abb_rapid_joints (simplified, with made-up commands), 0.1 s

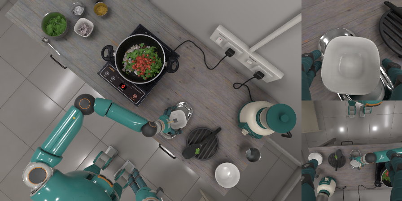R joints 167 61 -89 83 141 -115 -23, 353 -117 499, 0 0 -100, 0 100 0, 126, tips 0 -75 146, 12 74 147, -12 74 147. L joints 102 34 -81 90 -130 53 -33, 607 -88 41, 53 -37 -76, -58 -82 0, 117, tips 0 68 146, 12 -66 147, -12 -66 146. Torso joints 412. Camera 528 27 1213, 6 5 -100, 63 -78 0
T_ROB_R: MoveAbsJ [167.0,60.7,-89.0,83.3,140.9,-115.3,-22.7], v10, fine, tool0;
T_ROB_R: g_MoveTo 126.1;
T_ROB_R: Set_thumb [0.0,-74.9,145.6];
T_ROB_R: Set_index [11.5,73.6,146.7];
T_ROB_R: Set_middle [-11.5,73.6,146.7];
T_ROB_L: MoveAbsJ [101.9,34.3,-81.3,90.1,-129.8,53.4,-33.2], v10, fine, tool0;
T_ROB_L: g_MoveTo 116.8;
T_ROB_L: Set_thumb [0.0,67.8,145.6];
T_ROB_L: Set_index [11.5,-66.0,146.7];
T_ROB_L: Set_middle [-11.5,-66.2,146.5];
Set_torso [412.2];

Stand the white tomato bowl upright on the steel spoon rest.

T_ROB_L: MoveAbsJ [102.3,35.0,-81.1,91.4,-129.6,54.1,-32.8], v60, fine, tool0;
T_ROB_L: g_MoveTo 116.5;
T_ROB_L: Set_thumb [0.0,66.8,145.6];
T_ROB_L: Set_index [11.5,-66.4,146.6];
T_ROB_L: Set_middle [-11.5,-67.0,146.9];
